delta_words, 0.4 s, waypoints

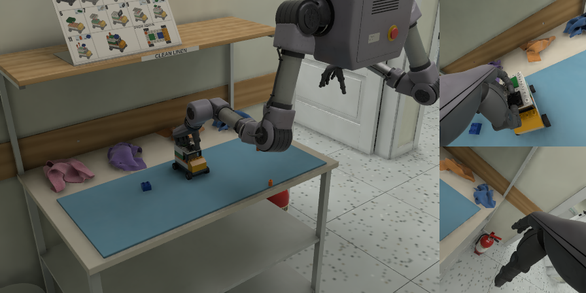R 468 697 1946, 0 100 0, -60 0 80, 96, tips 15 -12 123, 26 105 124, 5 106 125, -16 106 122, -40 102 103. L -120 819 1637, 11 99 9, 70 -1 -72, 15, tips 15 -25 109, 23 -65 110, 5 -45 63, -12 -43 56, -28 -40 51. Base. Camera 935, -1 44 90, 100 1 0

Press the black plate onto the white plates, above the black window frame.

R right 0 L up 12 tipaway 0 open 6t500505500i500494500m500501504r500501504l500501503 B500501500
